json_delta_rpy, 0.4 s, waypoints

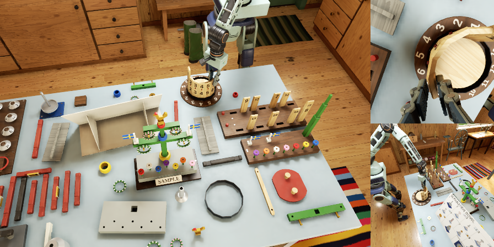R 460 -246 105, -1 0 -100, -79 -62 0, 18. Base. Camera 1403 -585 1108, -57 12 -81, 20 98 0

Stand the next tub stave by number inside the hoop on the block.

{"arm": {"position": {"x": 0.0, "y": -0.4, "z": 9.1}, "rotation": {"roll": -0.2, "pitch": -0.1, "yaw": 0.0}, "grip": 0.19}, "base": {"forward": -0.1, "left": 0.0, "turn_left": 0.0}}
